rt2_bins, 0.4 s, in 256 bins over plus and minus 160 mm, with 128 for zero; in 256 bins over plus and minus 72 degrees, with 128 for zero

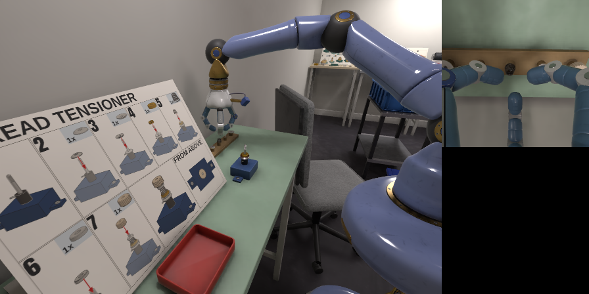R 554 -267 67, 0 0 -100, 74 67 0, 30, tips 0 -23 132, 20 12 132, -20 11 133. Base. Camera 438 436 357, 14 -89 -44, -99 -15 -1

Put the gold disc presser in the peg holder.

0 98 173 153 128 128 128 200 128 128 128 128 128 128 128 128 128 128 128 128
